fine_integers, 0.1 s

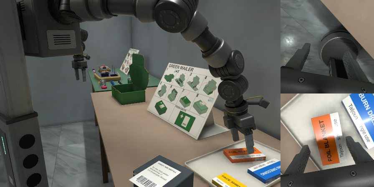R 343 -782 833, 19 -17 -97, -66 -75 0, 76. L 372 248 933, 1 0 -100, 0 -100 0, 70. Base. Camera -381 -977 1200, 71 66 -26, 67 -74 -2
34321,-78224,83346,28313,-10653,3692,7615,37215,24837,93254,31411,-28,135,6956,0,0,0

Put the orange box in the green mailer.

34178,-78514,82422,28315,-10653,3689,7615,37218,24848,93247,31410,-26,133,6956,4,0,1
